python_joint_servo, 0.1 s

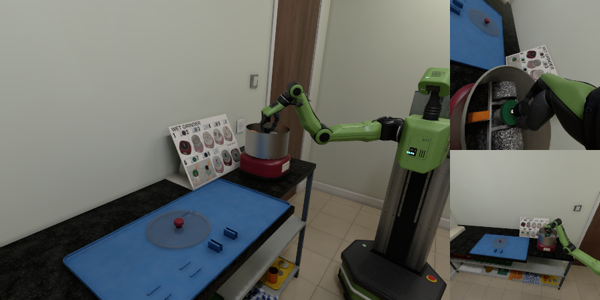R joints 77 38 69 -109 -13, 569 -542 240, -13 -24 -96, 89 -46 0, 21, tips 14 21 124, 15 70 125, 6 45 63, -10 43 56. Torso joints 518. Base. Camera 1605 287 569, -64 -70 -33, -75 66 3
arm.servo_j([1.338, 0.665, 1.200, -1.907, -0.221])
arm.gripper.move(0.021)
arm.move_thumb(0.014, 0.021, 0.124)
arm.move_index(0.015, 0.070, 0.125)
arm.move_middle(0.006, 0.045, 0.063)
arm.move_ring(-0.010, 0.043, 0.056)
torso.move(0.518)
base.move(0.000, 0.000, 0.000)

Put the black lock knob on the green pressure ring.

arm.servo_j([1.325, 0.665, 1.214, -1.903, -0.208])
arm.gripper.move(0.006)
arm.move_thumb(0.015, 0.034, 0.121)
arm.move_index(0.017, 0.058, 0.122)
arm.move_middle(0.006, 0.044, 0.063)
